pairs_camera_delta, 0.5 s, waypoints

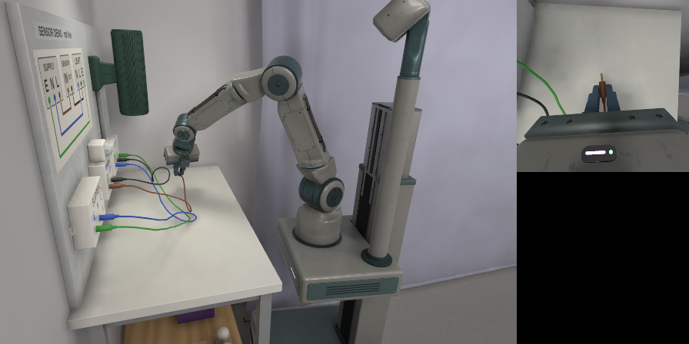R -290 -1 1209, -28 62 73, 88 -13 45, 12. Base. Camera 507, 3 -94 -35

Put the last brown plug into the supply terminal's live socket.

position x=+43 y=-53 z=-111 rotation rx=-2.8 ry=-28.1 rz=-14.4 grip=-11 | base forward=+0 left=+0 turn_left=+0.0
